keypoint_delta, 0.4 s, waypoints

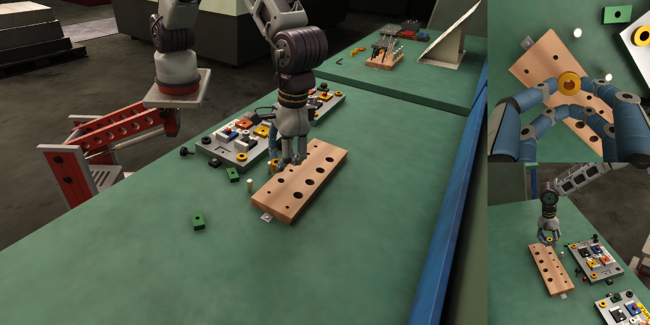R 103 407 536, 0 100 0, -26 0 96, 22, tips 19 -18 145, 18 20 146, -18 5 140, -18 -4 140. Base. Camera 503, 1 61 79, 100 -2 0

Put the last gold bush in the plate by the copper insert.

R474501650496499515500499486t500536477i500448460m500466474r500534474 B500500500
